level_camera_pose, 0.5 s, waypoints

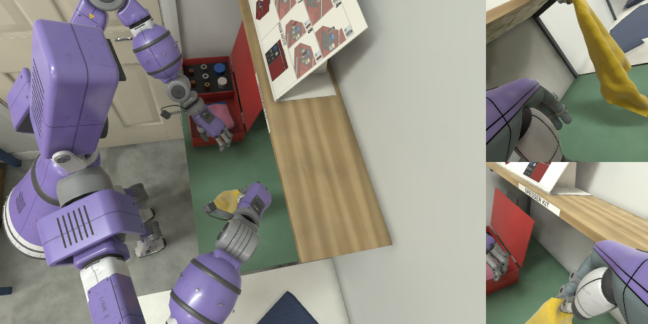R 84 771 203, -18 94 30, 72 -9 69, 0, tips 12 46 123, 22 46 124, 7 53 127, -13 47 121. L -1 915 416, 17 98 -15, -82 22 53, 52, tips 15 -13 124, 21 -80 125, 4 -80 125, -12 -81 122. Base. Camera 1113, 10 93 36, 99 -11 0
R521693301482594530572491569000t500500500i500500500m500500500r500500500 L500729354517598485418522553052t500500500i500500500m500500500r500500500 B500500500

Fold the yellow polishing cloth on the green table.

R520693300478594524551490585000t509536478i496478488m498484492 L499729354516597483417523551053t500501500i499499500m500499500
